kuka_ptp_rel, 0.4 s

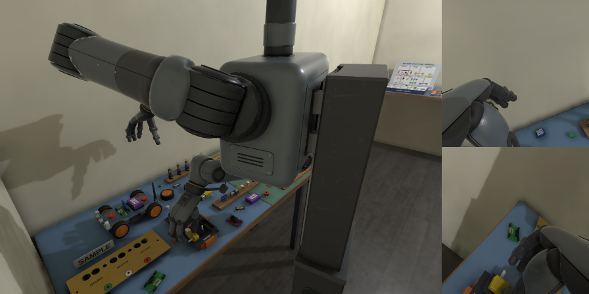R joints -7 13 -61 118 12 -68 -19, 274 104 62, 0 0 -100, 21 98 0, 32, tips 16 20 124, 25 69 125, 6 69 125, -13 40 66. L joints 104 32 -101 84 -108 58 -97, 587 -63 268, 0 0 -100, -100 0 0, 96, tips 17 13 122, 29 -106 123, 6 -107 125, -18 -107 121. Torso joints 787. Base. Camera -131 533 632, 48 -77 -42, -86 -52 -4

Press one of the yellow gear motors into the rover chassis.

R: PTP_REL {A1 0.51, A2 -0.28, A3 -0.11, A4 -2.00, A5 0.29, A6 1.49, A7 -0.06}
R: GRIP(18.8)
R: SET_thumb({thumb_x 1.2, thumb_y 5.1, thumb_z -0.5})
L: PTP_REL {A1 -0.12, A2 -0.02, A3 0.02, A4 -0.30, A5 0.13, A6 -0.12, A7 -0.32}
